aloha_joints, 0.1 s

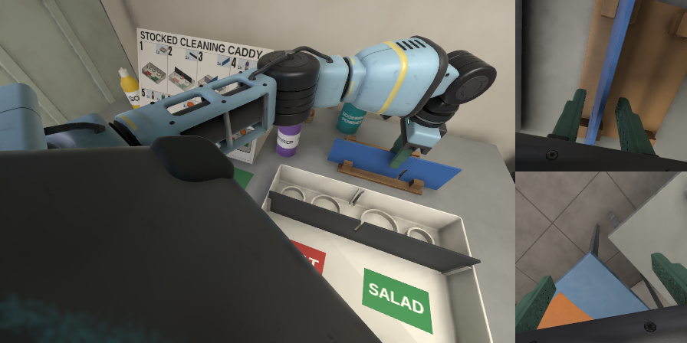R joints 18 116 24 108 -62 93 -153, 407 -433 1086, 0 0 -100, 0 100 0, 110. L joints 116 9 -87 47 87 -90 -23, 663 115 899, 0 0 -100, 87 50 0, 35. Torso joints 386. Base. Head 52 52. Camera 169 59 1282, 39 49 -78, 78 -62 0
[2.031, 0.166, -1.520, 0.817, 1.517, -1.579, -0.399, 0.32, 0.322, 2.017, 0.413, 1.892, -1.085, 1.624, -2.674, 1.00, 0.386, 0.000, 0.000, 0.000, 0.902, 0.900]

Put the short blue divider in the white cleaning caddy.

[2.015, 0.165, -1.521, 0.814, 1.508, -1.564, -0.401, 0.32, 0.322, 2.018, 0.414, 1.893, -1.085, 1.623, -2.674, 1.00, 0.386, 0.000, 0.000, 0.000, 0.902, 0.900]
